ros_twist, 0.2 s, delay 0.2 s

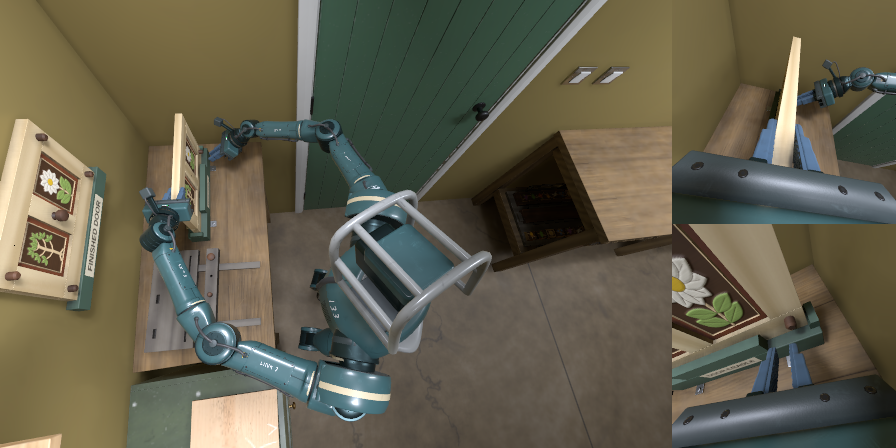R 652 -436 79, 70 34 -63, 27 -94 -20, 16. L 634 -191 259, 27 -80 -53, -95 -32 0, 22. Base. Camera 199 131 1132, -6 -36 -93, -97 -19 13

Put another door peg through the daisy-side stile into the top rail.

right_twist: {linear: {x: -0.078, y: 0.165, z: -0.006}, angular: {x: 0.26, y: 0.52, z: -0.44}}
right_gripper: {position: 0.036}
left_twist: {linear: {x: -0.002, y: 0.000, z: 0.000}, angular: {x: 0.00, y: 0.00, z: 0.00}}
left_gripper: {position: 0.010}
cmd_vel: {linear: {x: -0.001, y: 0.000}, angular: {z: 0.00}}
